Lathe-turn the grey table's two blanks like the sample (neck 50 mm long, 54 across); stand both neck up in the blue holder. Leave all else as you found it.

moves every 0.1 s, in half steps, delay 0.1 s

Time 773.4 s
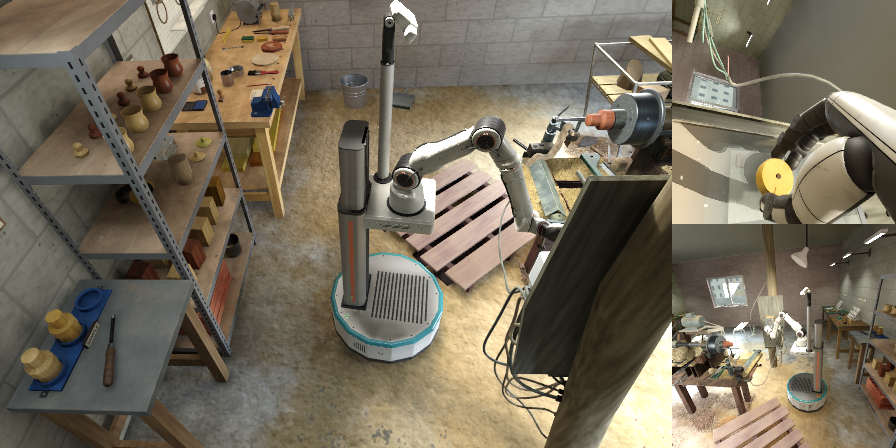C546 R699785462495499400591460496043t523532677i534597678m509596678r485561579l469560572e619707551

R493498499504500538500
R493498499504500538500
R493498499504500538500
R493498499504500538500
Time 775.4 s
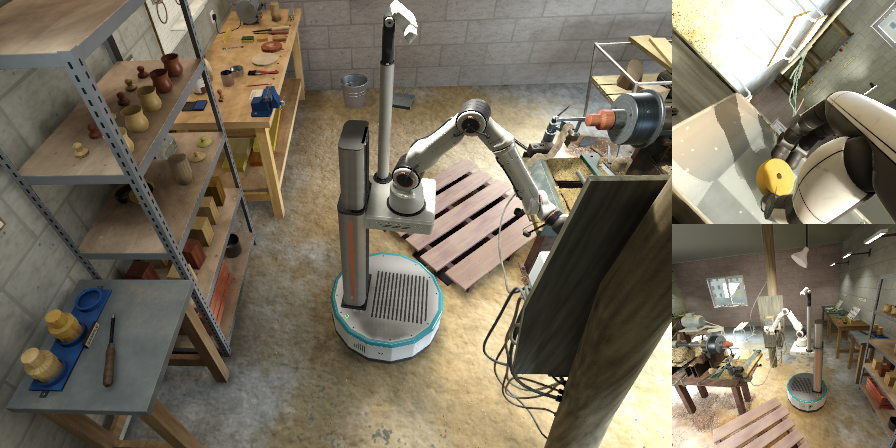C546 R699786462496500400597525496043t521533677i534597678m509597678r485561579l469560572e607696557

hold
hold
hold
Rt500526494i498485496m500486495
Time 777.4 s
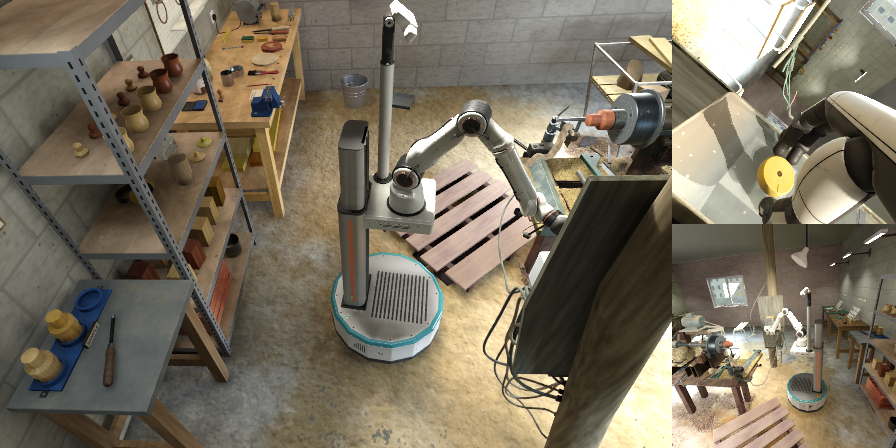C546 R698785462495500400599513495056t521528677i534605679m509605678r486558592l469556583e608696556

R497500499497500463500i500500499r500499502l501499501
R496498500497500463500l501499501
R497500499497502463500
R497498499495502464500m500500499
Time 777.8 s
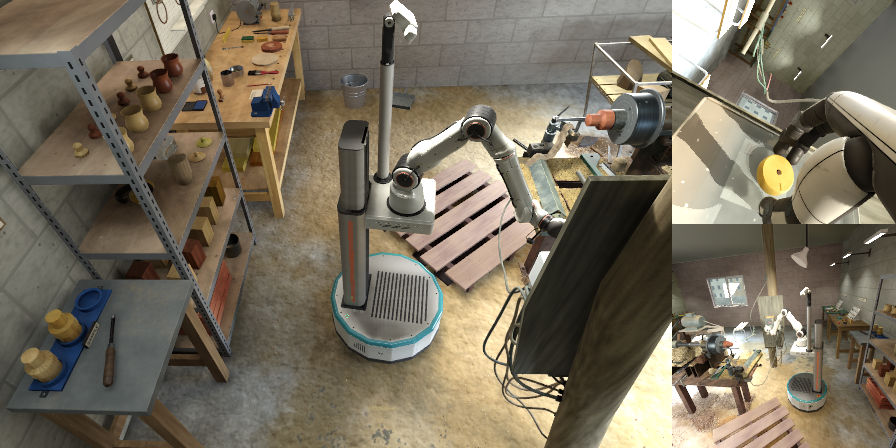C546 R698785462495501400598481495056t521528677i534605678m509605678r486557594l470555584e613701553

R497500499495502464500
R497498499495500464500
R500498500497500463500
R497498499497502463500
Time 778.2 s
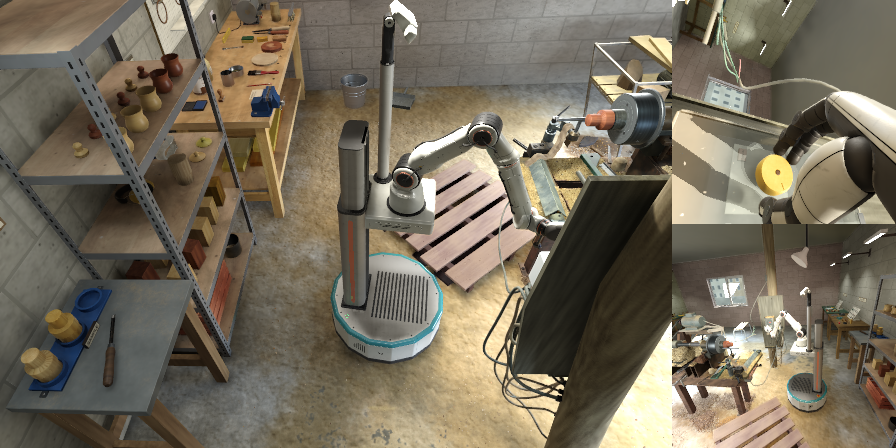C546 R698785462495501400589455496056t521528677i534605678m509605677r486557594l470555585e619707551

R497500499495502464500
R498500501495502464500
R500500500497502463500
R500500500496502462500
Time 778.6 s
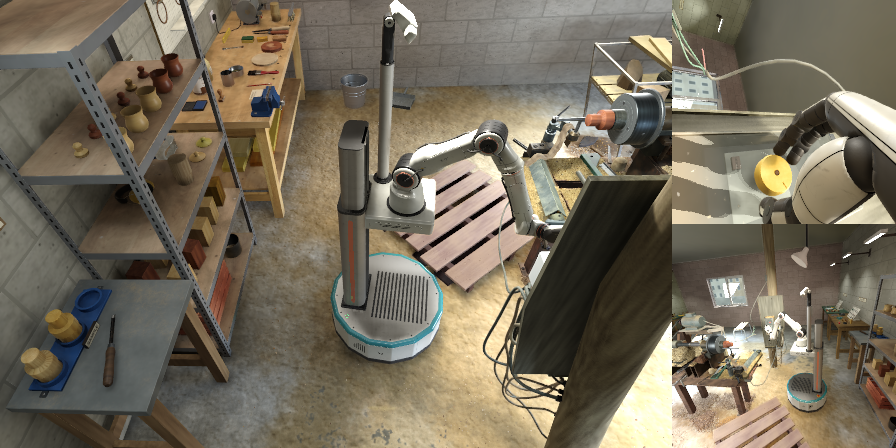C546 R698785462495501400573432496056t521528677i534605678m509605677r486557594l470555585e625714549

R498500501496502462500
R497498499495502464500
R497498499495502464500
R498500501497502463500
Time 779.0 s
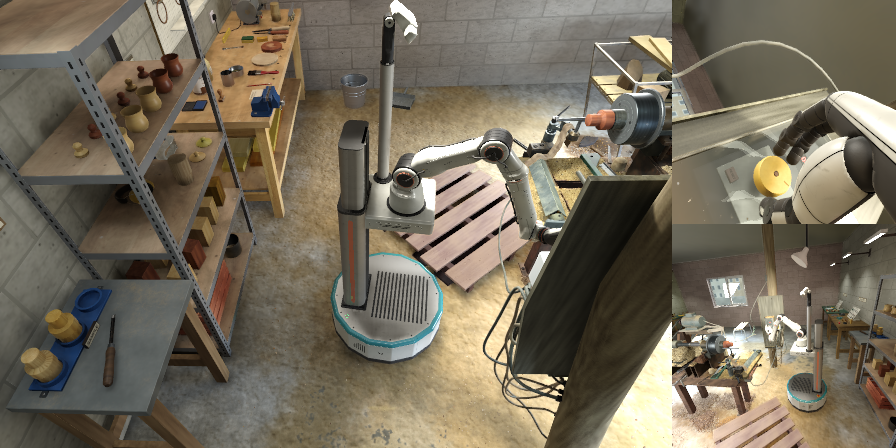C546 R697785462495500400551414497056t521528677i534605678m509605677r486557594l470555585e630722548

R500500500497502463500
R499498498497502463500
R497498499497502463500
R497498499497502463500
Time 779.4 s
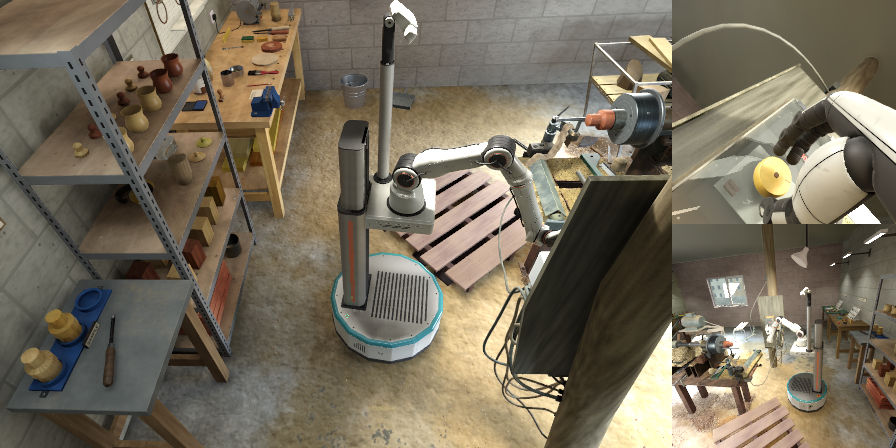C546 R698785462495500400525403498056t521528677i534605678m509605677r486557594l470555585e634729548

R498500501498502474500
hold
R497498499
hold
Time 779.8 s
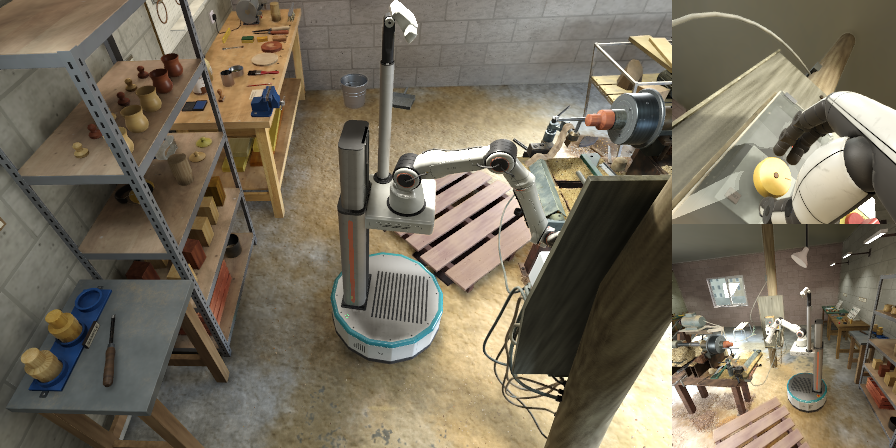C546 R698785462495500400514401499056t521528677i534605678m509605677r486557594l470555585e636732548

hold
hold
R500498500t500503500i500499501m500499501
R502498499t500506500i500496501m500496501
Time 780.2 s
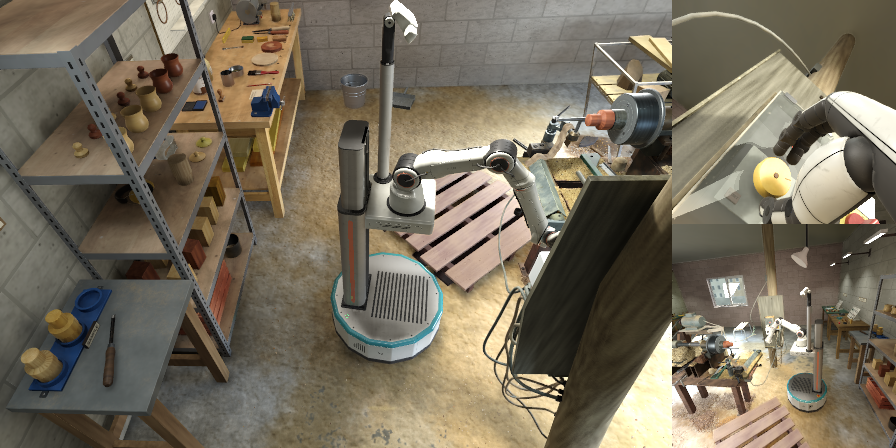C546 R698785462494500400514401499056t521528677i534605678m509605678r486557594l470555585e636732548

R502498499i500495500
R499498498499500498500t501500500i500493500m500494500
Ri500493500m500494500
R499498498499500503500i500494500m500494500
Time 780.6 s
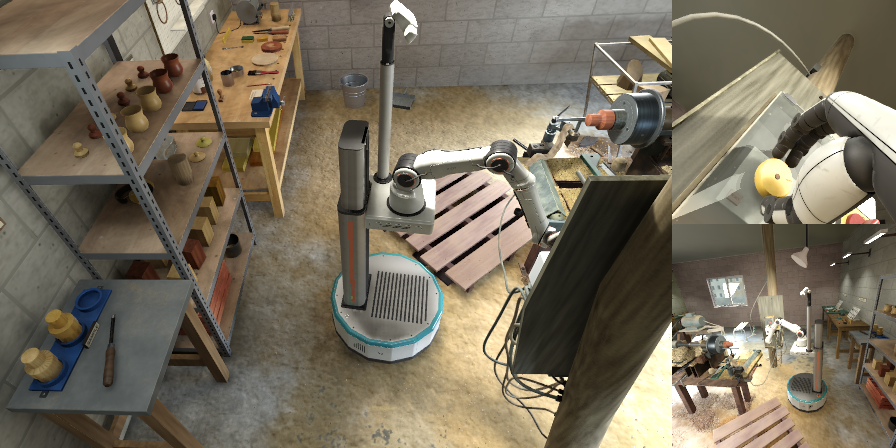C546 R698785462494500400514401499048t520529677i534599678m509599678r486557594l470555585e636733548

R499500498500500518500i500499500m500494500
R496500497502500530500m500494499
R496498497503498537500t500508499i499494499m500497499r500500499
R496500497504498538500t499519496i499488497m500494497r500500496l500501497
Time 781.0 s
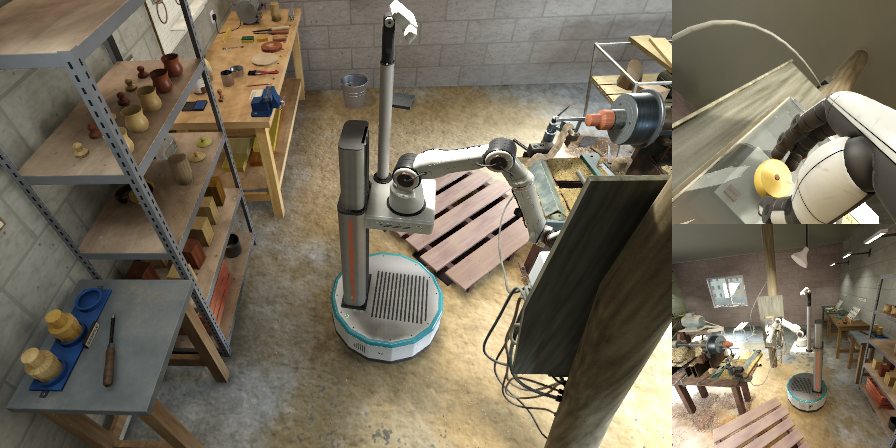C546 R698785462494499400529404499046t523528677i534598679m508594679r486557594l470555585e635730548

R496500497502500539500t499530493i498484496m500489495l501500496
R497500499502500539500t500531492i498484495m500487494r500500496l501501496
R497500499504500538500i498483495m500486495r500500496l501501496
R495500498504500538500r500500496
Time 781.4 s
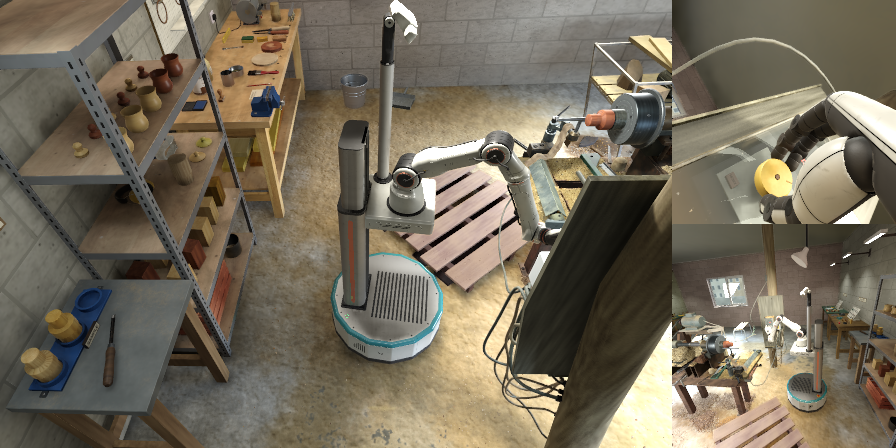C546 R699785462494499400555417498043t522531677i534596678m509594678r486557589l470556580e631723548

R495500498502498539500i498483496m500487495r500501496l500501497
R495500498502498539500t500530492r500501496l500501497
R495500498504500538500
R495500498504500538500r499501496l500501497
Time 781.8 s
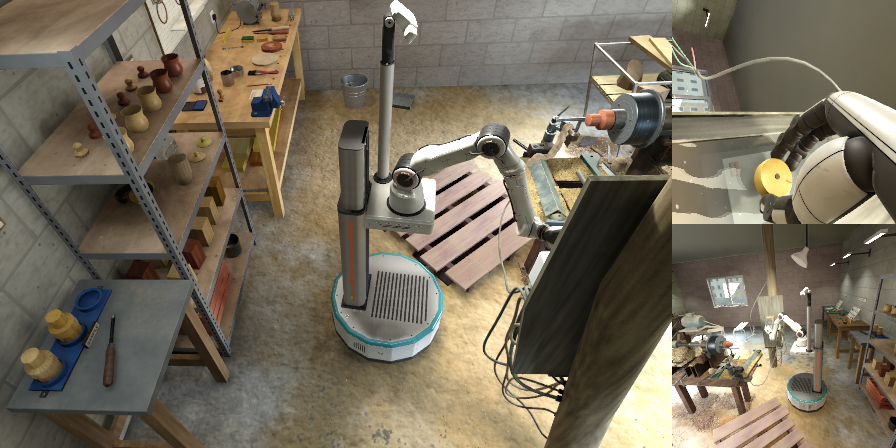C546 R699785462495499400577436497043t522531676i534596678m509594678r487558584l470558576e625715549

R495500498505500540500
R495500498505500540500
R493500499504500538500t499529493r500502498l500501498
R493500499504502538500
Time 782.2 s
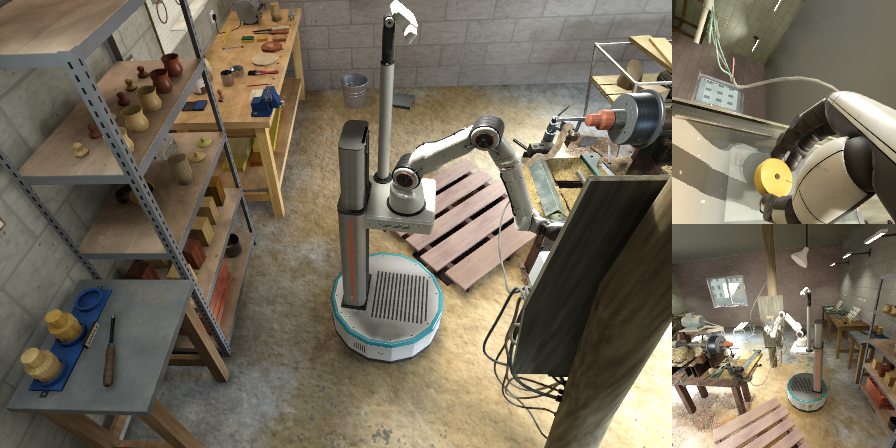C546 R699785462495499400593464496043t522531676i534596679m509594678r486559581l469559573e618706551

R493500499505502540500
R493500499505500540500r499502499
R493500499504500538500
R493500499504502538500
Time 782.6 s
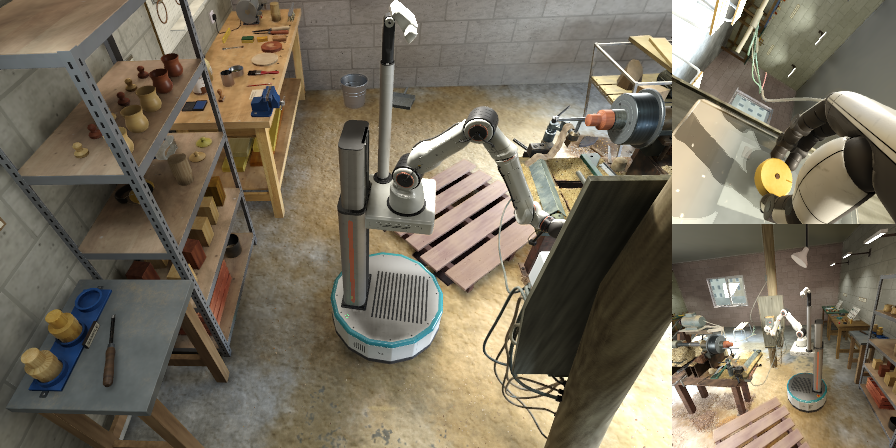C546 R699785462496499400600492496043t524532677i534597679m509594678r486561579l469560572e612700554

R493502499505502540500t496529492
R491502500504502538500
R491504500502502526500t489529492i499482495
hold
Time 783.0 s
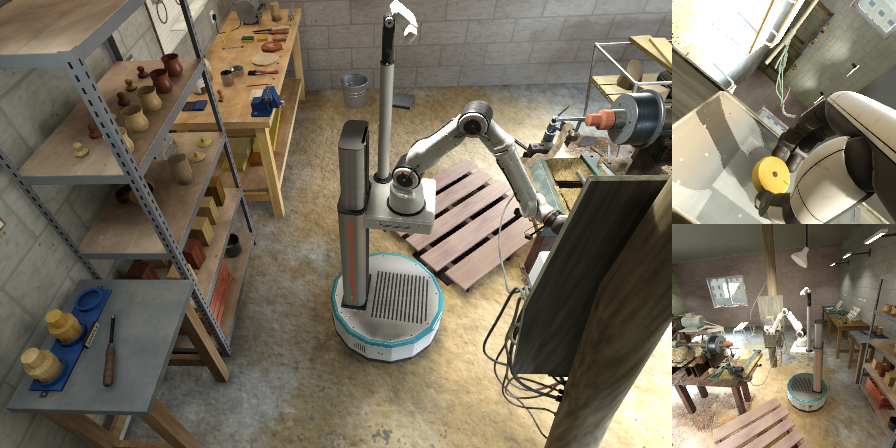C546 R699784462495499400599513495042t529533677i533599679m508592678r485561579l469560572e609697556

Rt486528492m500489496
hold
R498498501500500500500t485527493i499479495
hold
Rt485528492
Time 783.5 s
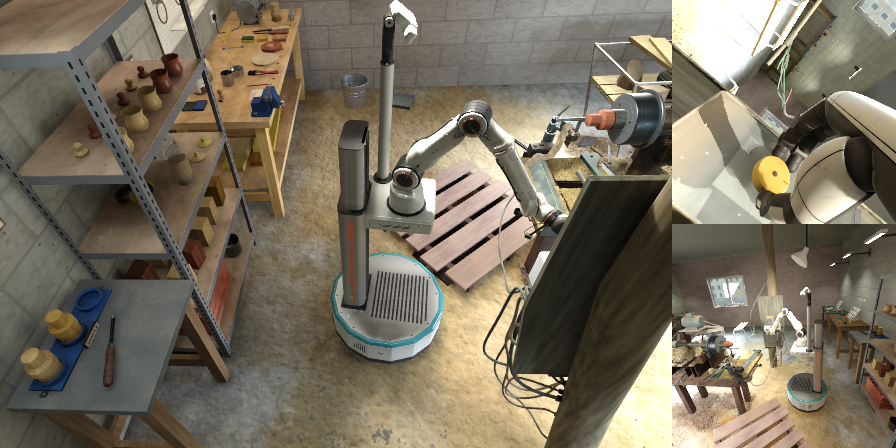C546 R699784462496499400599512496042t527532677i534598679m508592678r485561579l469560572e608697556

hold
R498498501500500500500
Rt485528492
hold
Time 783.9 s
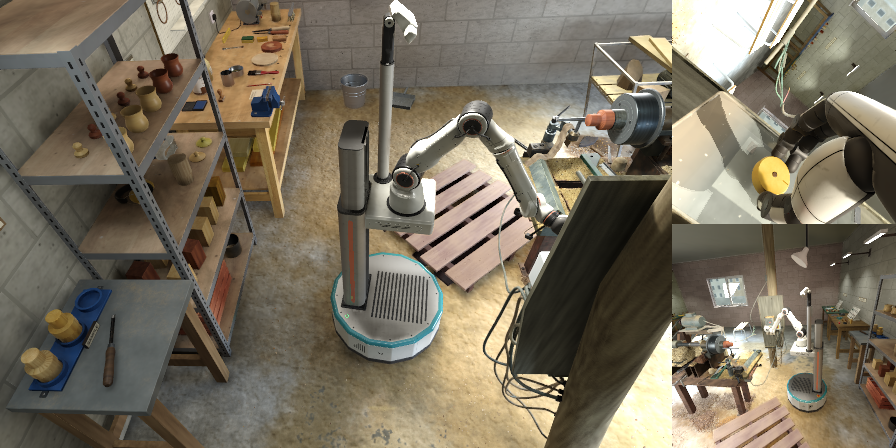C546 R699784462496500400599509496042t525532677i534598679m508592678r485561579l469560572e608697556

hold
Rt490527493i499481495m501490496
Rt493513497i500491498m500495498r501500500l499500500
Rt499500500i499500500m499500500
Rt500499500i499501500m499501500
Rt500499500i500502500m500502500
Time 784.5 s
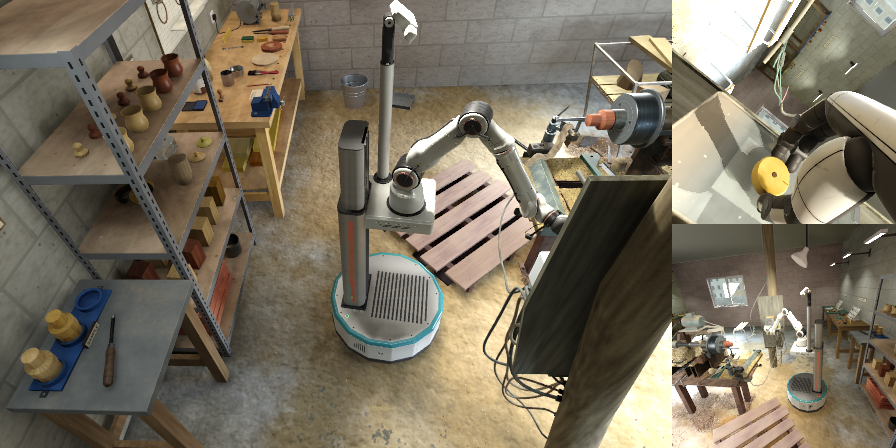C546 R699784462496499400599510495045t525530677i533599679m508593678r486561579l468560572e609697556

Rt500499500i500502500m500503500r499500500l501500500
Rt499497500i500503500m500504500
Rt497493500i500507500m500512500r500497504l502497503
Rt497495500i500506499m501510500r500495506l502496505
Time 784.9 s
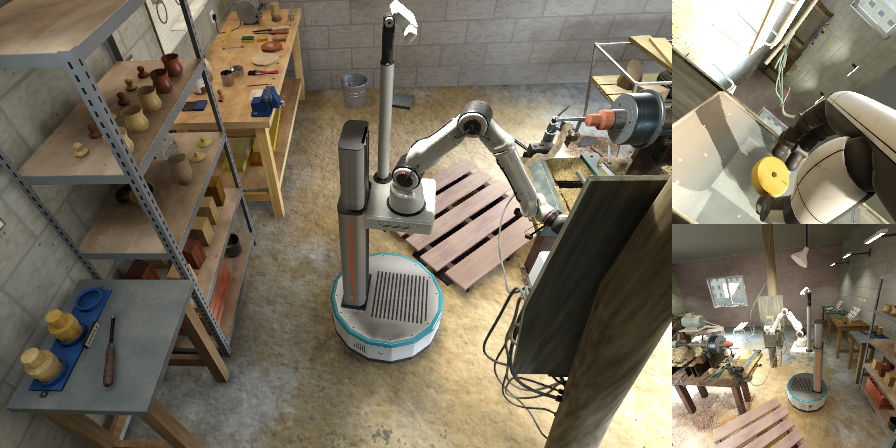C546 R699784462496499400599512496051t525528677i534602679m508597678r486561580l468559572e608697556

Rt497499500i500503499m501507500r500499507l501498505
Rt498503500r500499505l501499504
Rl500501506
Rr500500503
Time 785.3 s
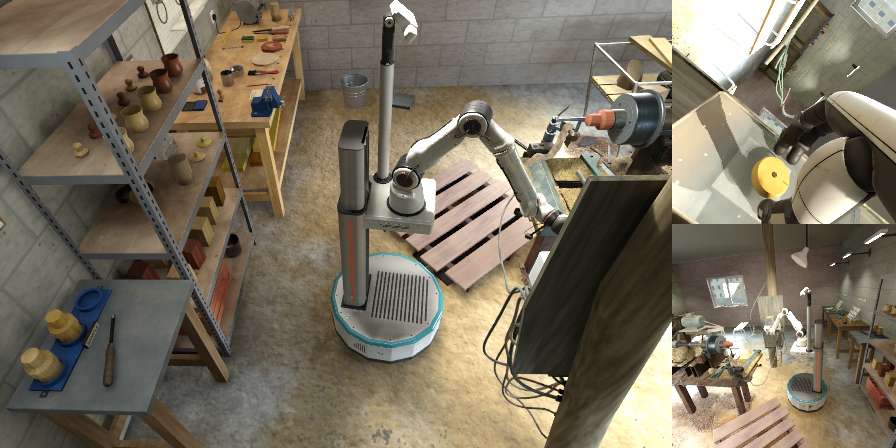C546 R699784462496499400599512496059t522526677i534607678m509606678r486557588l469556579e608697556

Rr500500503l500501504
Rr500500503l501500502
Rr500500503l501499501
Rr500500503l501499501
hold
